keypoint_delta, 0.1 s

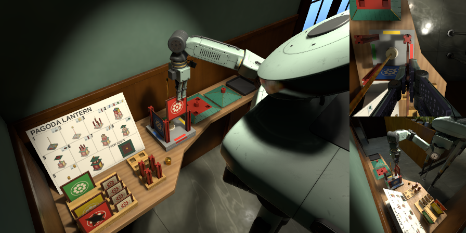R 1 609 846, 0 100 -1, 59 0 -81, 3. Base. Camera 889, -2 66 75, 100 4 0

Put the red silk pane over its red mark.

R500522500503500496497500504 B500500500
